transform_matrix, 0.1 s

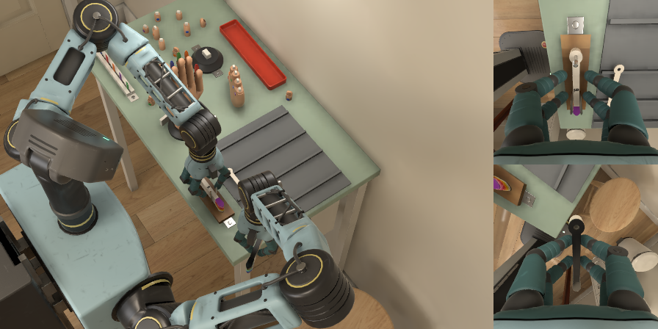R 363 -107 880, 0 0 -100, 54 -84 0, 6, tips 18 -10 131, 19 12 131, -19 12 131, -19 -11 131. L 372 110 829, 0 0 -100, 100 -5 0, 23, tips 19 20 131, 19 -20 131, -19 -20 131, -19 19 131. Base. Camera -35 -615 2227, 31 43 -85, 80 -59 -1
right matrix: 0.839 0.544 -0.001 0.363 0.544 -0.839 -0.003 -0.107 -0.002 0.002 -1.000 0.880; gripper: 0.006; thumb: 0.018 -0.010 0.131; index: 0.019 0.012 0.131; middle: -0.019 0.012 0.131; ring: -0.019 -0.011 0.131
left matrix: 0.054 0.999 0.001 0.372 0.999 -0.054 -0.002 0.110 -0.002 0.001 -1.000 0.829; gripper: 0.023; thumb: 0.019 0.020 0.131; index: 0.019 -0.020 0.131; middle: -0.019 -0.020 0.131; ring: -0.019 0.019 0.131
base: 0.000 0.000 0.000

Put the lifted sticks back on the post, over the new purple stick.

right matrix: 0.794 0.608 -0.001 0.364 0.608 -0.794 -0.003 -0.089 -0.003 0.002 -1.000 0.879; gripper: 0.000; thumb: 0.018 -0.007 0.131; index: 0.019 0.005 0.129; middle: -0.019 0.006 0.129; ring: -0.019 -0.006 0.129
left matrix: 0.052 0.999 0.001 0.371 0.999 -0.052 -0.002 0.112 -0.002 0.001 -1.000 0.857; middle: -0.019 -0.019 0.131
